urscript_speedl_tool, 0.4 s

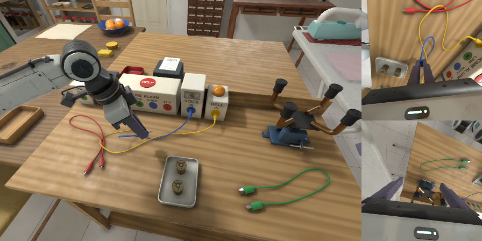R 422 277 187, -1 94 34, -100 0 -3, 128. L -117 409 332, 27 96 11, -37 0 93, 11. Base. Head 10 47. Camera 487, 0 73 68, 100 0 0

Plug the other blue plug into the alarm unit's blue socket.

speedl(in_tool([0.000, 0.000, 0.000, 0.00, 0.00, 0.00]), a=5) # right
rq_move(0) # right
speedl(in_tool([-0.047, 0.119, 0.019, -0.36, -0.01, -1.15]), a=5) # left
rq_move(243) # left
set_base([0.000, 0.000, 0.000])
set_head([0.00, 0.00])
